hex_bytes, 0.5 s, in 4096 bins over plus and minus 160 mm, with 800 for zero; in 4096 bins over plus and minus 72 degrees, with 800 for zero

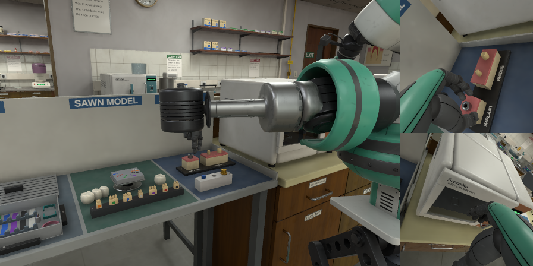R 456 78 933, 0 100 0, -14 0 99, 96, tips 15 -12 123, 21 106 124, 4 106 125, -13 107 122, -28 104 102. L -11 308 976, 1 100 1, -19 1 -98, 30, tips 17 -24 125, 24 -69 126, 6 -69 125, -10 -41 62, -22 -40 55. Base. Camera 411, 0 24 97, 100 -2 0

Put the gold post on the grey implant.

800800800800800800000800800800800800800800800800800800800800800800BFFAB08238217F5679AEE7F27FF8007F27F480080C7F680180280381780180D82F800800800
